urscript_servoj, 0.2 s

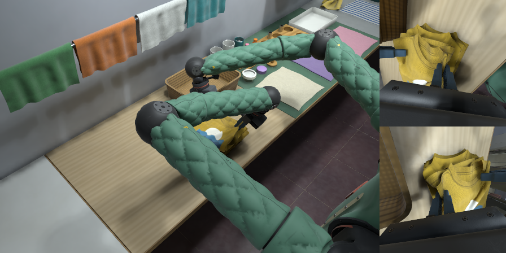R joints 92 36 -103 87 -69 95 -50, 788 -177 75, -43 -1 -90, -89 -17 42, 7. L joints 98 4 -108 107 70 -84 24, 650 -203 77, 41 12 -90, -90 -12 -43, 6. Torso joints 612. Base. Camera 144 620 1027, 48 -51 -71, -71 -70 2
servoj([1.6131, 0.6255, -1.8013, 1.5257, -1.1995, 1.6524, -0.8676]) # right
rq_move(240) # right
servoj([1.7164, 0.0718, -1.8793, 1.8689, 1.2237, -1.4736, 0.4268]) # left
rq_move(240) # left
set_torso([0.612])
set_base([0.000, 0.000, 0.0000])

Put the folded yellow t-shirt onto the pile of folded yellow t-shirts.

servoj([1.6099, 0.6196, -1.8205, 1.5236, -1.2324, 1.6535, -0.8547]) # right
rq_move(242) # right
servoj([1.6917, 0.0785, -1.8809, 1.8706, 1.1808, -1.4371, 0.4512]) # left
rq_move(242) # left
set_base([0.000, 0.000, 0.0001])
